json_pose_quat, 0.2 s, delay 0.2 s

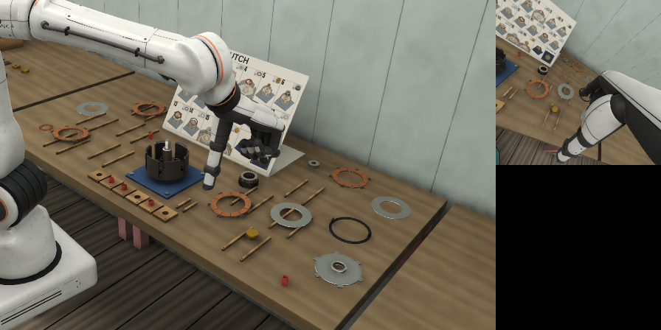R 398 -320 236, 0 0 -100, 100 0 0, 97, tips 21 -16 175, 22 143 178, 9 62 106, -14 57 94, -30 55 85. Base. Camera -289 -957 802, 64 57 -51, 70 -71 7
{"arm": {"position": [0.398, -0.320, 0.236], "rotation": [0.001, -0.707, -0.707, 0.000], "gripper": 0.097, "thumb": [0.021, -0.016, 0.175], "index": [0.022, 0.143, 0.178], "middle": [0.009, 0.062, 0.106], "ring": [-0.014, 0.057, 0.094], "little": [-0.030, 0.055, 0.085]}, "base": [0.000, 0.000, 0.000]}

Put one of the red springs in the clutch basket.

{"arm": {"position": [0.402, -0.307, 0.227], "rotation": [0.003, -0.749, -0.662, 0.013], "gripper": 0.092, "thumb": [0.021, -0.010, 0.176], "index": [0.022, 0.138, 0.178], "middle": [0.009, 0.062, 0.105], "ring": [-0.014, 0.056, 0.094]}}
